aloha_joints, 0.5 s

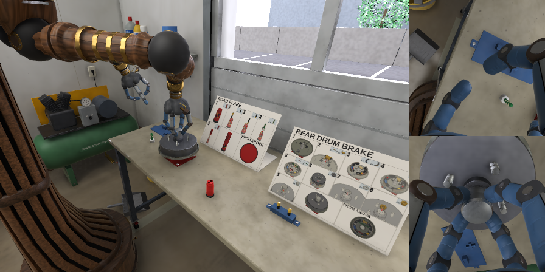R joints 65 89 -112 121 77 -71 -62, 546 -319 161, 0 1 -100, -50 87 1, 35, tips 0 -26 178, 27 0 178, 0 28 179, -28 0 178. L joints 51 85 -107 131 49 -74 -110, 612 143 221, 43 -7 -90, 85 -29 43, 30, tips 0 25 163, 146 0 157, 0 -25 163, -146 0 158. Torso joints 450. Base. Camera -39 -1125 653, 61 64 -47, 72 -69 0
[0.889, 1.476, -1.867, 2.287, 0.851, -1.296, -1.925, 0.15, 0.000, 0.025, 0.163, 0.146, 0.000, 0.157, 0.000, -0.025, 0.163, -0.146, 0.000, 0.158, 1.143, 1.551, -1.956, 2.119, 1.344, -1.244, -1.076, 0.18, 0.000, -0.026, 0.178, 0.027, 0.000, 0.178, 0.000, 0.028, 0.179, -0.028, 0.000, 0.178, 0.450, 0.000, 0.000, 0.000]

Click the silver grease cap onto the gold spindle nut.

[0.889, 1.476, -1.868, 2.287, 0.851, -1.296, -1.925, 0.15, 0.000, 0.024, 0.163, 0.146, 0.000, 0.158, -0.001, -0.025, 0.163, -0.145, 0.000, 0.158, 1.142, 1.540, -1.967, 2.113, 1.330, -1.239, -1.075, 0.10, 0.000, -0.002, 0.165, -0.005, -0.002, 0.159, 0.001, -0.008, 0.156, 0.006, 0.002, 0.157, 0.450, 0.000, 0.000, 0.000]
